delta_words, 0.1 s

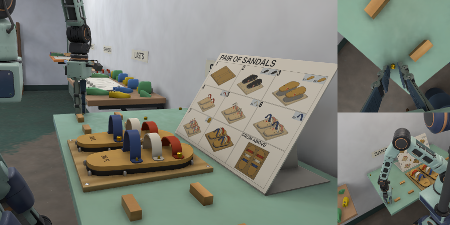R -325 265 1088, 0 100 0, -10 0 -100, 24. Base. Camera 283, 1 23 97, 100 -5 0

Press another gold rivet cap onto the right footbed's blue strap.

R right 0 tipaway 0 close 24
